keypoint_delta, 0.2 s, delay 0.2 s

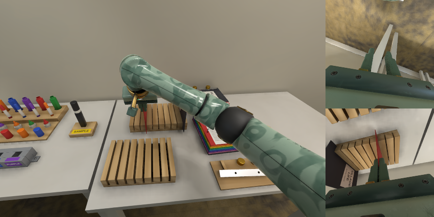R -76 339 449, -1 91 42, -100 2 -7, 1. L -189 675 84, 18 96 24, -97 21 -13, 28. Base. Head -12 37. Camera 1336, 0 61 80, 100 0 0

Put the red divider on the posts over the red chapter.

R510450497490502498499501499 L500500500 B500500500
